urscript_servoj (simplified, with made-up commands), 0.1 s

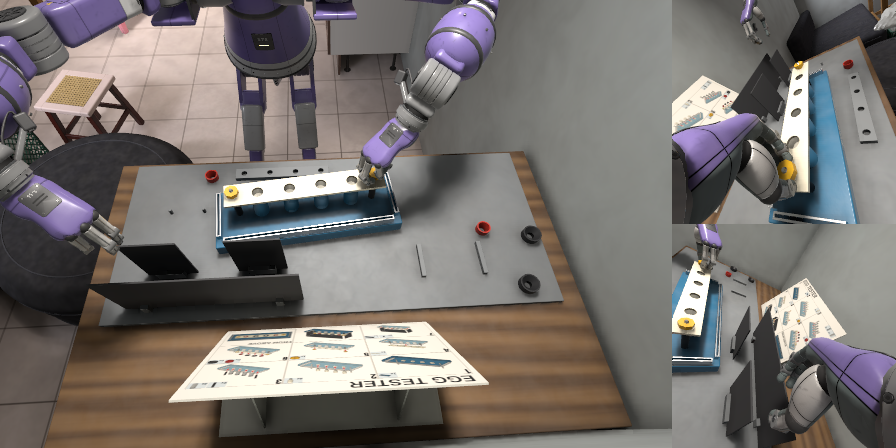R joints 122 41 -82 54 113 -74 -46, 650 -243 233, 0 0 -100, 53 85 0, 38, tips 15 20 124, 24 73 126, 6 74 125, -10 40 66. L joints 137 76 -116 112 109 -48 -29, 468 257 140, 0 1 -100, -56 83 1, 22, tips 14 -29 124, 24 -66 125, 6 -65 125, -11 -42 56. Torso joints 411. Base. Camera 965 133 797, -49 4 -87, 6 100 1
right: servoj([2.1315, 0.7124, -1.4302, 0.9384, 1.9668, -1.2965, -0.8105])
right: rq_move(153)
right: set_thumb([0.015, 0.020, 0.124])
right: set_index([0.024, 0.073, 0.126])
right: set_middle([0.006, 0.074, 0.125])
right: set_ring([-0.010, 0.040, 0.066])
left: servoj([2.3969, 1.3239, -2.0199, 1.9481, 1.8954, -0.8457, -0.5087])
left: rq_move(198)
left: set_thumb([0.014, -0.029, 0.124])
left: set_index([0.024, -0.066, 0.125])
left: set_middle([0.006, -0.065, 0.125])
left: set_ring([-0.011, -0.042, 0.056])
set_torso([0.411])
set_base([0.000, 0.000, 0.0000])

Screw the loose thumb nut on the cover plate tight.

right: servoj([2.1317, 0.7141, -1.4301, 0.9412, 1.9669, -1.2962, -0.8094])
right: rq_move(152)
right: set_thumb([0.014, 0.020, 0.125])
right: set_index([0.024, 0.074, 0.125])
left: servoj([2.3014, 1.2232, -1.9312, 1.7597, 2.1832, -1.0559, -1.0612])
left: rq_move(237)
left: set_thumb([0.016, -0.040, 0.121])
left: set_index([0.023, -0.059, 0.124])
left: set_middle([0.006, -0.059, 0.123])
left: set_ring([-0.010, -0.042, 0.057])
set_base([0.000, 0.000, 0.0002])
